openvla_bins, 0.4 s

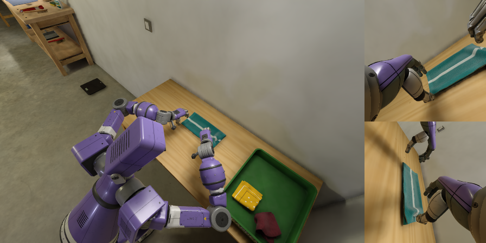R 159 109 1020, 41 26 88, -23 -90 37, 60, tips 15 9 124, 21 84 125, 4 85 125, -13 85 121. L 5 -9 1112, 19 41 89, -68 71 -19, 60, tips 15 -9 124, 21 -84 125, 4 -85 125, -12 -84 122. Base. Camera 1778, 3 -61 -79

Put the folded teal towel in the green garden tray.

127 127 130 138 136 185 159 128 128 128 128 128 128 128 128 128 128 128 128 128 128 128 128 128 128 161 128 128 128 128 128 128 128 128 128 128 128 128 128 128 128
